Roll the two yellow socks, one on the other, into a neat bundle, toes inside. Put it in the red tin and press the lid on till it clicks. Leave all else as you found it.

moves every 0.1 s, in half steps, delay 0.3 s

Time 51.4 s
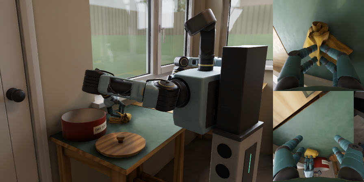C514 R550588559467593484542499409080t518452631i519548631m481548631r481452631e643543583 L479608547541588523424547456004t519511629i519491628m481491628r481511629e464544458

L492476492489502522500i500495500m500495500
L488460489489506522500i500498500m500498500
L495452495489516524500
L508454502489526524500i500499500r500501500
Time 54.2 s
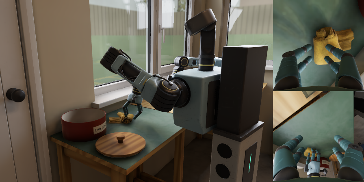C514 R551588559467593484542499409080t518452631i519548631m481548631r481452631e643543583 L496611546475597503404475514034t519525631i519475631m481475631r481525631e480525480

L494504499502500511500t500476490i500531483m500531483r500467482
L494504499502500511500t500481492i500524486m500525486r500472484
L494502499
L490502498501500496500t500481492i500524486m500525485r500472483
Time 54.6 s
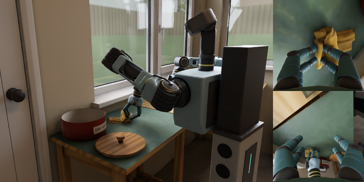C514 R551588559467593484542499409080t518452631i519548631m481548631r481452631e643543583 L495613546470595504406469513005t519514627i519493626m481491626r481511627e481526482

L488500499499500485500m500526484
L484498499496500471500t500481491i500525485r500471482
L484496499494500460500i500526484m500527484
L482496498494500454500t500481491
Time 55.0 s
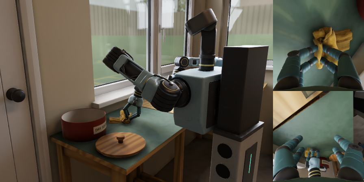C514 R551588559467593484542499409080t518452631i519548631m481548631r481452631e643543583 L494613546467594505406467513004t519512628i519492626m481491627r481511628e482525482

L484496499496500454500r500471482
L488498499497500467500i500527483
Lm500528482
Lt500481491m500529482r500471482
